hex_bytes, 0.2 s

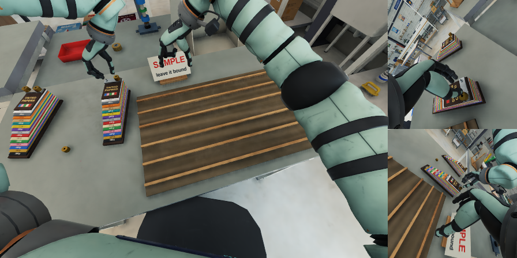R -64 272 379, 0 100 0, -100 0 -1, 50, tips 13 -3 104, 12 82 105, 5 36 62. L -311 314 399, 1 100 -1, 89 0 46, 22, tips 13 -22 104, 20 -57 105, 6 -57 105. Base. Head 9 49. Camera 423, -3 87 48, 100 3 0

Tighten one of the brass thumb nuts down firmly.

8008008008008008006218008008008008008008008008007FE7F6808800800800B7F800800800800800800800800800800800800800800
